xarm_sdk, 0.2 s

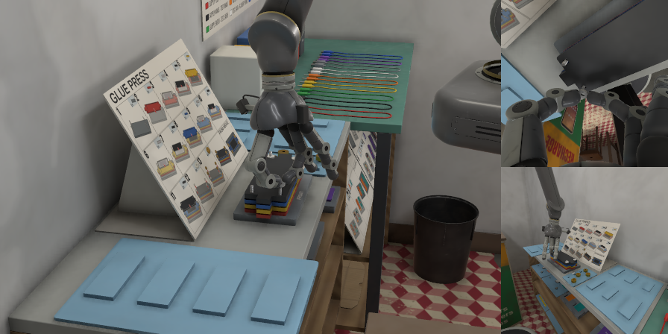R 415 187 74, -11 11 -99, -26 -96 -8, 9, tips 0 -18 158, 30 115 165, 0 13 161, -30 109 169. Base. Camera -162 1225 616, 49 -78 -39, -85 -52 -1
arm.set_servo_cartesian([415.4, 187.2, 74.3, -175.4, 7.7, -14.5])
arm.set_gripper_position(48)
arm.move_thumb(0.0, -18.5, 158.2)
arm.move_index(30.3, 115.3, 165.0)
arm.move_middle(0.0, 13.4, 160.8)
arm.move_ring(-30.3, 108.7, 168.5)
base.move(0.0, 0.0, 0.0)

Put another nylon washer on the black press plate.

arm.set_servo_cartesian([415.7, 187.1, 73.6, -175.2, 7.9, -14.5])
arm.set_gripper_position(0)
arm.move_thumb(0.0, -15.3, 156.2)
arm.move_index(30.3, 115.0, 165.3)
arm.move_middle(0.0, 10.9, 160.1)
arm.move_ring(-30.3, 108.3, 168.7)
base.move(-0.1, 0.0, 0.0)
